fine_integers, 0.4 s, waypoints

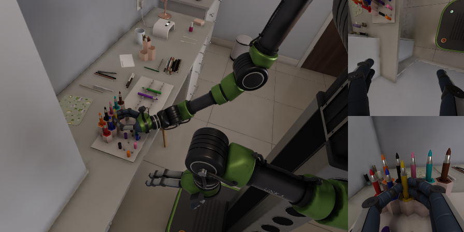R 567 -49 81, 99 6 -11, 6 -100 0, 7, tips 0 -14 145, 12 10 147, -12 10 146. L 246 222 206, 47 0 -88, -88 0 -47, 126, tips 0 75 145, 12 -74 147, -12 -74 147. Base. Camera 230 463 785, 13 -65 -75, -95 -31 11
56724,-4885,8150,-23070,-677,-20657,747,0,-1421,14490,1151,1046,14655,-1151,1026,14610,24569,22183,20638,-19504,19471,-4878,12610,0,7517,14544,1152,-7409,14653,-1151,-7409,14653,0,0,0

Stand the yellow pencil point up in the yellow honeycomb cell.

56722,-4903,7613,-23096,-670,-20632,1495,0,-1732,14499,1152,1350,14667,-1151,1321,14617,24563,22179,20639,-19513,19479,-4871,12610,0,7519,14542,1152,-7410,14652,-1151,-7410,14652,4,-1,1
